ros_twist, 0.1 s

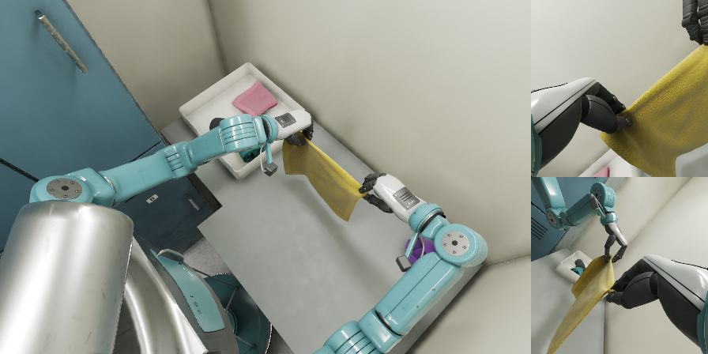R 575 -98 1089, 8 50 -86, 14 85 50, 0, tips 20 36 125, 21 52 126, 7 48 126. L 573 105 1087, 34 -5 -94, -93 8 -35, 0, tips 19 -34 125, 22 -51 126, 5 -47 125. Base. Camera 258 -181 1744, 23 37 -90, 76 -64 -7

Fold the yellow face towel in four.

right_twist: {linear: {x: 0.000, y: 0.000, z: 0.000}, angular: {x: 0.00, y: 0.00, z: 0.00}}
right_gripper: {position: 0.000}
right_thumb: {thumb_x: 0.000, thumb_y: 0.000, thumb_z: 0.000}
right_index: {index_x: 0.000, index_y: 0.000, index_z: 0.000}
right_middle: {middle_x: 0.000, middle_y: 0.000, middle_z: 0.000}
left_twist: {linear: {x: 0.000, y: 0.000, z: 0.000}, angular: {x: 0.00, y: 0.00, z: 0.00}}
left_gripper: {position: 0.000}
left_thumb: {thumb_x: 0.000, thumb_y: 0.000, thumb_z: 0.000}
left_index: {index_x: 0.000, index_y: 0.000, index_z: 0.000}
left_middle: {middle_x: 0.000, middle_y: 0.000, middle_z: 0.000}
cmd_vel: {linear: {x: 0.000, y: 0.000}, angular: {z: 0.00}}
